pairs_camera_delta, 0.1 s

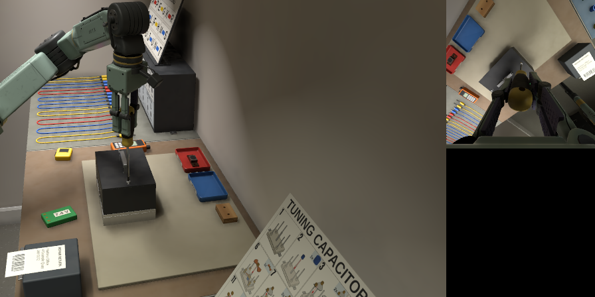R -226 -60 1107, -11 87 49, -43 40 -81, 32. Base. Camera 750, 7 -89 -45

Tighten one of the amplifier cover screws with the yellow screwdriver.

rotation rx=-0.1 ry=-0.5 rz=+0.2 grip=-9 | base forward=+0 left=+0 turn_left=+0.0
